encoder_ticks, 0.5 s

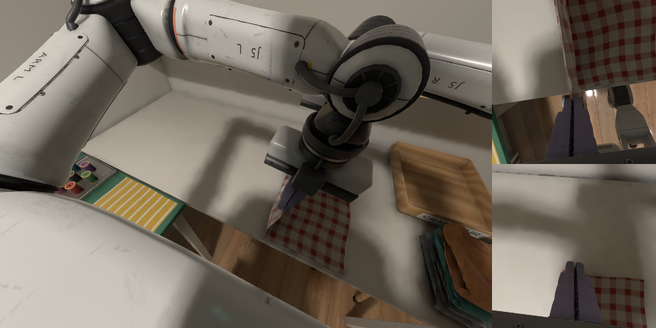R joints 101 11 -93 79 -100 79 -106, 589 3 969, 40 6 -92, -6 -99 -9, 2. L joints 109 13 -92 112 -71 92 -87, 321 21 967, 1 11 -99, -7 -99 -11, 2. Torso joints 315. Base. Head 24 49. Camera 141 32 1280, 60 26 -76, 41 -91 0
3193,2178,992,2945,909,2948,837,2,3291,2198,1005,3317,1240,3096,1062,2,315,0,0,2048,2321,2609

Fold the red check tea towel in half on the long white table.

3188,2096,1002,2868,918,2938,791,0,3304,2254,995,3362,1254,3091,1102,0,313,0,0,2000,2320,2609
